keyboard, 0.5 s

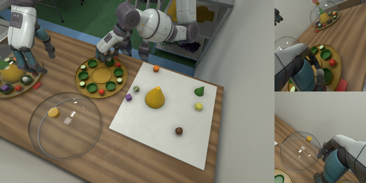R -315 387 341, 0 100 0, -27 0 -96, 48, tips 21 24 153, 34 92 155, 9 92 154. L -137 578 529, 0 100 0, 85 0 53, 9, tips 24 -36 133, 26 -76 135, 8 -55 79. Base. Camera 624, 2 87 50, 100 -3 0

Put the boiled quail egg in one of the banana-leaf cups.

L> a1 f8 w2 x9 index 0 -1 1
